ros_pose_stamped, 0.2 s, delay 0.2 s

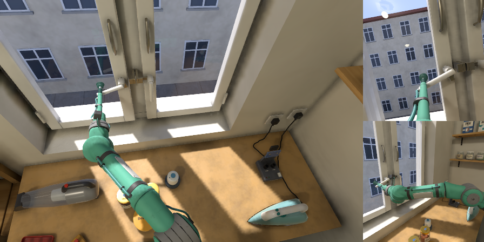R 958 399 1294, 100 0 0, 0 -100 -1, 40. Camera 279 235 1963, 55 -17 -82, -19 -98 8
pose: {position: {x: 0.9584, y: 0.3991, z: 1.2937}, orientation: {x: -0.708, y: 0.002, z: -0.707, w: 0.003}}
gripper: {position: 0.0400}

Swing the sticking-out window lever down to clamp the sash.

pose: {position: {x: 0.9619, y: 0.3611, z: 1.2429}, orientation: {x: -0.707, y: 0.002, z: -0.707, w: 0.002}}
